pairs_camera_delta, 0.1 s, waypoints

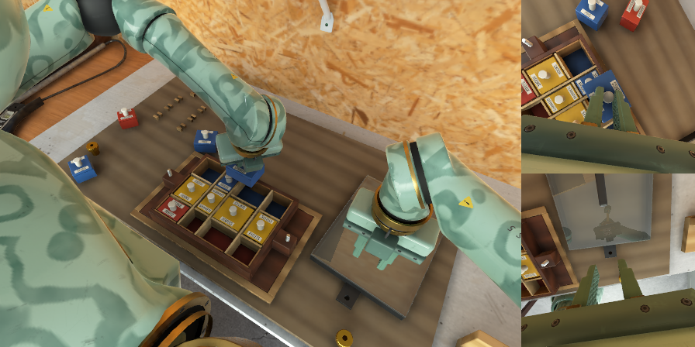R 177 131 516, 0 63 77, 85 41 -33, 30. L -32 -28 670, -12 23 97, 97 -20 16, 15. Base. Camera 639, 0 -63 -78

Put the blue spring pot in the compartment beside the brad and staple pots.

R: position x=+0 y=+0 z=+1 | L: position x=+11 y=+20 z=-8 rotation rx=-0.2 ry=-0.2 rz=-0.6 grip=-6 | base forward=+0 left=+0 turn_left=+0.0
